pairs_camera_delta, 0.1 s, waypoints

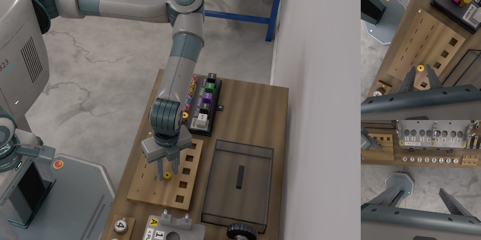R -303 170 856, 0 64 77, -32 73 -60, 128. L -38 153 1240, -1 64 77, 89 -34 30, 36. Camera 1085, 0 -64 -77

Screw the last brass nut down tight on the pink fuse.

R: position x=+0 y=+0 z=+0 rotation rx=-0.1 ry=+0.0 rz=-0.1 | L: position x=+0 y=+5 z=+6
